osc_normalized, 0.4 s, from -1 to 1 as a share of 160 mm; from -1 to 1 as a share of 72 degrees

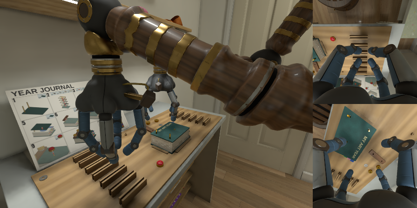R 618 1 932, -1 0 -100, 98 -21 -1, 130, tips 0 -81 179, 74 0 179, 0 69 179, -72 0 179. L 511 330 961, 0 0 -100, -71 71 0, 34, tips 0 27 179, 26 0 179, 0 -26 179, -26 0 179. Base. Camera 249 504 1168, 59 -75 -30, -79 -61 -1

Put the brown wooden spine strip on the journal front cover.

[0.258, -0.042, -0.025, 0.002, 0.001, 0.285, 0.01, 0.000, 0.083, 0.000, -0.092, 0.000, 0.000, 0.000, -0.091, 0.001, 0.092, 0.000, 0.000, 0.000, 0.000, 0.000, 0.000, 0.000, 0.000, 0.66, 0.000, 0.000, 0.000, 0.000, 0.000, 0.000, 0.000, 0.000, 0.000, 0.000, 0.000, 0.000, 0.000, 0.000, 0.000]
